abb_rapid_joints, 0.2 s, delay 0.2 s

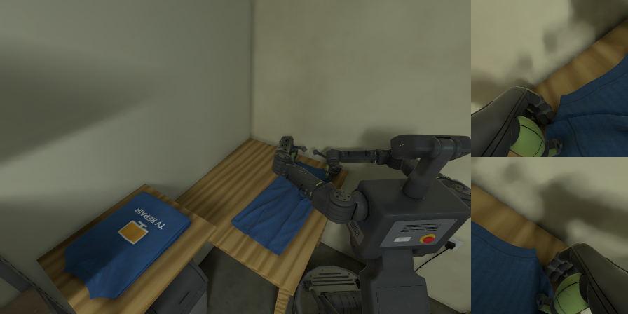R joints 82 1 -95 78 54 -99 120, 521 23 817, -3 5 -100, 74 -68 -5, 29, tips 15 25 124, 21 69 125, 4 68 125, -13 68 122, -27 70 109. L joints 86 31 -100 53 106 -46 -19, 664 211 816, -5 2 -100, -81 58 5, 29, tips 15 -24 124, 21 -68 125, 4 -68 125, -13 -68 122, -27 -70 109. Torso joints 343. Base. Camera -490 597 1745, 80 -1 -60, -3 -100 -2
T_ROB_R: MoveAbsJ [82.3,1.5,-95.4,78.2,53.6,-99.3,119.8], vmax, fine, tool0;
T_ROB_R: g_MoveTo 29.0;
T_ROB_R: Set_thumb [15.1,24.6,124.3];
T_ROB_R: Set_index [21.4,68.9,125.3];
T_ROB_R: Set_middle [4.1,68.2,125.1];
T_ROB_R: Set_ring [-12.7,67.7,121.9];
T_ROB_R: Set_little [-27.3,70.5,109.0];
T_ROB_L: MoveAbsJ [85.9,31.1,-100.1,52.9,106.0,-45.6,-19.1], vmax, fine, tool0;
T_ROB_L: g_MoveTo 29.2;
T_ROB_L: Set_thumb [14.8,-24.0,124.3];
T_ROB_L: Set_index [21.2,-68.0,125.1];
T_ROB_L: Set_middle [4.2,-68.4,125.2];
T_ROB_L: Set_ring [-12.6,-67.7,121.9];
T_ROB_L: Set_little [-27.4,-70.1,109.1];
Set_torso [342.9];
Set_base [0.0,0.0,0.0];

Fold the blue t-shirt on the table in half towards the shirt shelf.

T_ROB_R: MoveAbsJ [81.9,1.0,-95.5,78.2,53.4,-99.6,120.3], vmax, fine, tool0;
T_ROB_R: g_MoveTo 16.5;
T_ROB_R: Set_thumb [15.0,30.9,124.2];
T_ROB_R: Set_index [21.4,61.5,125.4];
T_ROB_R: Set_middle [4.1,60.6,125.1];
T_ROB_R: Set_ring [-12.7,59.0,121.8];
T_ROB_R: Set_little [-27.4,63.1,109.1];
T_ROB_L: MoveAbsJ [86.0,31.9,-100.5,54.2,105.3,-45.4,-18.4], vmax, fine, tool0;
T_ROB_L: g_MoveTo 17.6;
T_ROB_L: Set_thumb [14.5,-30.1,124.2];
T_ROB_L: Set_index [21.2,-62.5,125.1];
T_ROB_L: Set_middle [4.2,-62.0,125.1];
T_ROB_L: Set_ring [-12.6,-58.5,121.9];
T_ROB_L: Set_little [-27.4,-62.7,109.1];
